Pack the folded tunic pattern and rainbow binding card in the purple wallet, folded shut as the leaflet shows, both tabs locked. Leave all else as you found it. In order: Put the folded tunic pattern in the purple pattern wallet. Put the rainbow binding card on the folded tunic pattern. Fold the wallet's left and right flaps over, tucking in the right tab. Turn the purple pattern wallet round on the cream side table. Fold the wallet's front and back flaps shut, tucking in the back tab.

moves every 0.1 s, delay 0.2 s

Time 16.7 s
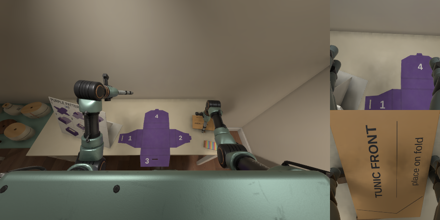C557 R579699352500600500512500599126t500425645i512570647m488573646e574622275 L436619358499577564600500501126t500575645i512426647m488426647e429626261 E500557

Rt500504500i500495500m500496500
Rt500504500i500496500m500496500
Rt500499500i500501500m500496500
Ri500501500m500496500
Rt500506502i500495501m500498501
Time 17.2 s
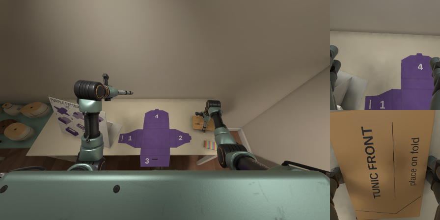C557 R579699352500600500512500599118t500430645i512565646m488566647e574622275 L436619358499577564600500501126t500575645i512426647m488426647e429626261 E500557

Rt500513503i500490502m500495502
Rt500518503i500487502m500491502
Rt500515503m500489502
Ri500487502m500488502
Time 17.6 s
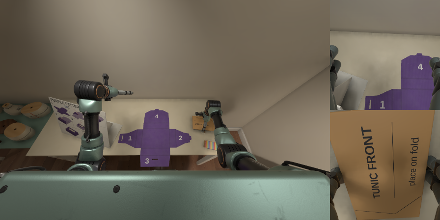C557 R579699352500600500512500599116t500431646i512564647m488565647e574622275 L436619358499577564600500501126t500575645i512426647m488426647e429626261 E500557

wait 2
R500493499
R500485499
R500469499
R497458500
